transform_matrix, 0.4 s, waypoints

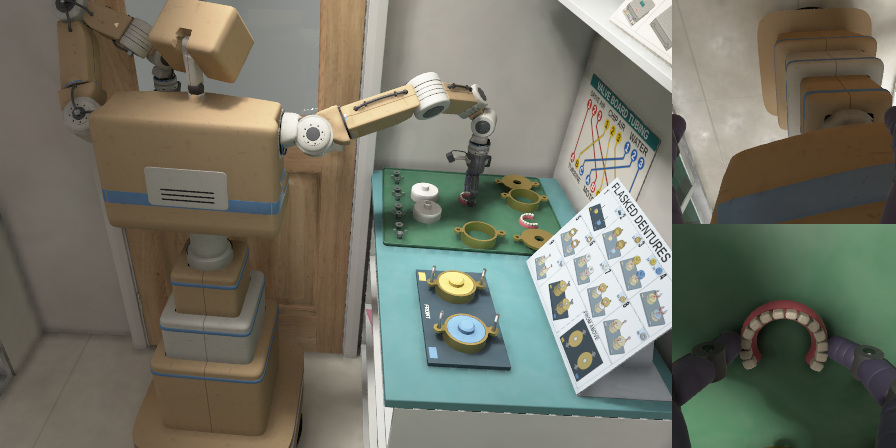R 243 -726 21, 0 0 -100, 100 1 0, 54, tips 0 -35 146, 0 35 147. L 185 128 172, 0 0 -100, 0 -100 0, 126, tips 0 75 146, 0 -74 147. Base. Camera -1212 -399 895, 82 4 -57, 7 -100 4
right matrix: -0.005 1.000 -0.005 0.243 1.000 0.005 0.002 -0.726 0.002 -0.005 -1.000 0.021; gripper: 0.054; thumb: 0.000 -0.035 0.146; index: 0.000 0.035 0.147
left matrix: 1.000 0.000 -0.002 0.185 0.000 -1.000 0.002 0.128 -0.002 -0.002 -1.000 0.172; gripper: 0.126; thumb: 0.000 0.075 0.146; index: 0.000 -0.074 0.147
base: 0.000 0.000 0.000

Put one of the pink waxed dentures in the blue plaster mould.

right matrix: -0.006 1.000 -0.008 0.243 1.000 0.006 -0.002 -0.726 -0.002 -0.008 -1.000 0.041; gripper: 0.039; thumb: 0.000 -0.023 0.144; index: 0.000 0.017 0.143
left matrix: 1.000 0.000 -0.001 0.185 0.000 -1.000 0.001 0.129 -0.001 -0.001 -1.000 0.171
